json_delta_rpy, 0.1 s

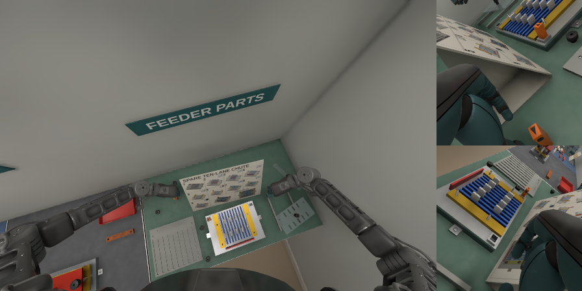R 281 -300 137, 0 0 -100, -38 92 0, 21, tips 17 21 106, 17 72 107, 6 44 74, -10 41 66. L 269 253 87, 0 0 -100, -1 100 0, 17, tips 15 -24 125, 15 -69 126, 6 -44 74, -10 -40 66. Base. Head 0 69. Camera 216 0 991, 36 0 -93, 0 -100 0

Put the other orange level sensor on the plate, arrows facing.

{}
